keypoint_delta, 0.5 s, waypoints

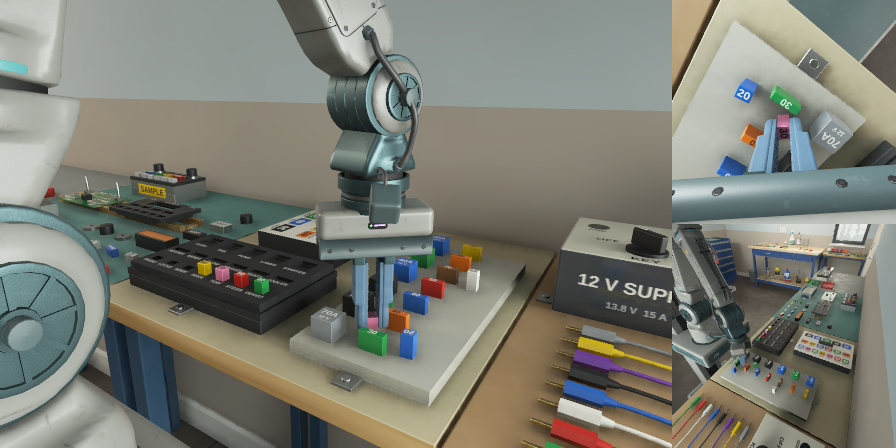R 37 232 439, 1 100 0, -99 1 -12, 11. Base. Camera 275, 0 29 96, 100 0 0

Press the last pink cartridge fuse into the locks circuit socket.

R475455514490499496511499505 B500500500
